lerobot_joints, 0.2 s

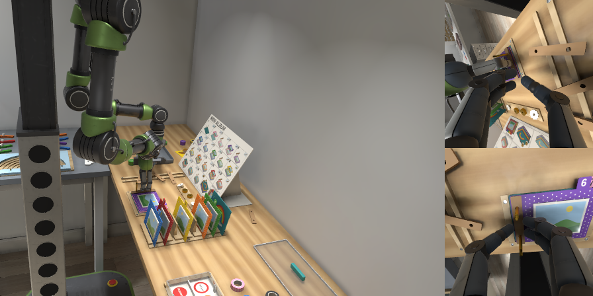R joints -47 -16 94 34 -51 121, 258 39 842, 1 0 -100, 0 -100 0, 14, tips 0 -17 146, 12 15 146, -12 15 147. L joints 2 -15 97 7 -83 -127, 303 132 882, -37 -62 -69, 42 55 -72, 6, tips 0 12 145, 12 -12 147, -12 -11 147. Torso joints 803. Base. Camera -90 -1306 1629, 42 82 -39, 91 -40 12
{"right_j1.pos": -47.1, "right_j2.pos": -16.3, "right_j3.pos": 94.1, "right_j4.pos": 33.9, "right_j5.pos": -51.4, "right_j6.pos": 121.4, "right_grip.pos": 11, "right_thumb_x.pos": 0.0, "right_thumb_y.pos": -16.6, "right_thumb_z.pos": 145.7, "right_index_x.pos": 11.5, "right_index_y.pos": 14.7, "right_index_z.pos": 146.3, "right_middle_x.pos": -11.5, "right_middle_y.pos": 15.0, "right_middle_z.pos": 146.6, "left_j1.pos": 2.4, "left_j2.pos": -14.8, "left_j3.pos": 96.7, "left_j4.pos": 7.1, "left_j5.pos": -82.9, "left_j6.pos": -127.2, "left_grip.pos": 5, "left_thumb_x.pos": 0.0, "left_thumb_y.pos": 11.9, "left_thumb_z.pos": 145.3, "left_index_x.pos": 11.5, "left_index_y.pos": -11.7, "left_index_z.pos": 146.5, "left_middle_x.pos": -11.5, "left_middle_y.pos": -11.2, "left_middle_z.pos": 146.7, "t1.pos": 802.7, "forward.pos": 0.0, "left.pos": 0.0, "turn_left.pos": 0.0}

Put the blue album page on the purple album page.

{"right_j1.pos": -46.6, "right_j2.pos": -17.8, "right_j3.pos": 102.4, "right_j4.pos": 31.4, "right_j5.pos": -58.2, "right_j6.pos": 124.1, "right_grip.pos": 12, "right_thumb_x.pos": 0.0, "right_thumb_y.pos": -16.9, "right_thumb_z.pos": 145.4, "right_index_x.pos": 11.5, "right_index_y.pos": 14.9, "right_index_z.pos": 146.3, "right_middle_x.pos": -11.5, "right_middle_y.pos": 16.0, "right_middle_z.pos": 146.7, "left_j1.pos": 2.4, "left_j2.pos": -14.8, "left_j3.pos": 96.7, "left_j4.pos": 7.1, "left_j5.pos": -82.9, "left_j6.pos": -127.2, "left_grip.pos": 5, "left_thumb_x.pos": 0.0, "left_thumb_y.pos": 11.9, "left_thumb_z.pos": 145.4, "left_index_x.pos": 11.5, "left_index_y.pos": -11.2, "left_index_z.pos": 146.4, "left_middle_x.pos": -11.5, "left_middle_y.pos": -11.4, "left_middle_z.pos": 146.8, "t1.pos": 802.7, "forward.pos": 0.0, "left.pos": 0.0, "turn_left.pos": 0.0}
